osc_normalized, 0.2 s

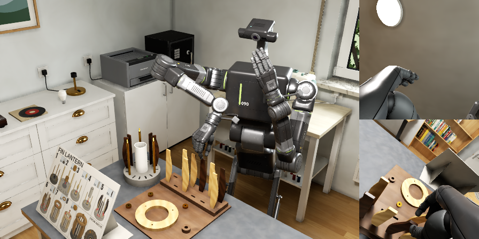R 397 -131 1059, 4 -2 -100, 93 -36 4, 9, tips 15 30 125, 15 63 126, 7 44 74, -10 40 66, -21 39 60. L 221 39 1453, -58 -62 53, -65 -4 -76, 96, tips 15 12 123, 21 -106 124, 4 -106 125, -13 -107 122, -28 -104 102. Base. Camera 1668 295 1885, -83 -35 -44, -39 92 0

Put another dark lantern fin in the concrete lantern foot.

[0.020, -0.013, -0.080, 0.012, 0.028, 0.014, 0.82, 0.000, 0.000, 0.000, 0.000, 0.000, 0.000, 0.000, 0.000, 0.000, 0.000, 0.000, 0.000, 0.000, 0.000, 0.000, 0.001, 0.000, 0.000, 0.000, 0.000, 0.000, -1.00, 0.000, 0.000, 0.000, 0.000, 0.000, 0.000, 0.000, 0.000, 0.000, 0.000, 0.000, 0.000, 0.000, 0.000, 0.000, 0.000, 0.000, 0.000]
